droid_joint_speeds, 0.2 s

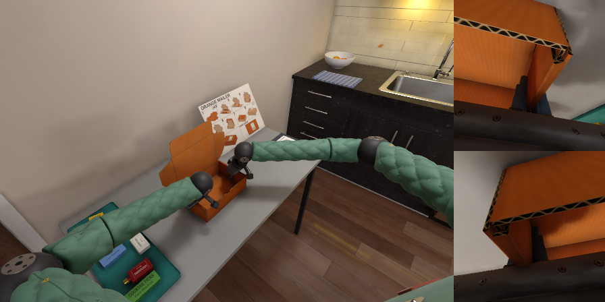R joints 70 28 -83 90 57 -69 40, 890 -5 21, 36 16 -92, -41 91 0, 9. L joints 83 47 -102 110 -127 77 -84, 790 229 37, 39 18 -91, -41 91 0, 8. Torso joints 670. Base. Camera 130 330 816, 73 -31 -61, -41 -91 -4

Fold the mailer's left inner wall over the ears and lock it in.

[0.00, 0.00, 0.00, -0.01, 0.00, 0.00, 0.00, 1.00, -0.05, -0.02, -0.01, -0.05, -0.04, -0.04, 0.02, 0.93, 0.000, 0.000, 0.000, 0.00]
